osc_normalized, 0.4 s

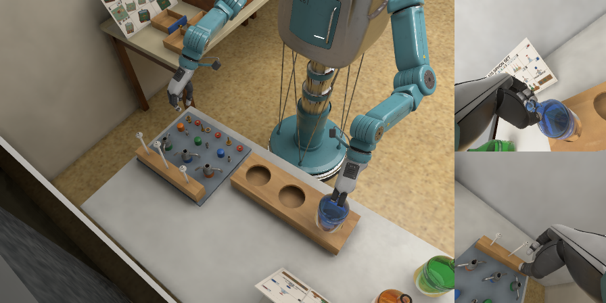R 692 -89 1077, 5 0 -100, 100 -2 5, 12, tips 15 28 125, 15 66 126, 6 44 74. L 570 467 981, 2 2 -100, -93 -37 -3, 21, tips 15 -26 124, 24 -62 125, 5 -62 125. Base. Camera 1071 625 1896, -35 -46 -82, -72 69 -9

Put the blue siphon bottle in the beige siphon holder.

[0.000, 0.000, 0.000, 0.000, 0.000, 0.000, 0.74, 0.000, 0.000, 0.000, 0.000, 0.000, 0.000, 0.000, 0.000, 0.000, -0.002, -0.002, -0.055, 0.000, 0.000, 0.000, 0.87, 0.000, 0.000, 0.000, 0.000, 0.000, 0.000, 0.000, 0.000, 0.000, 0.000, 0.000, 0.000]
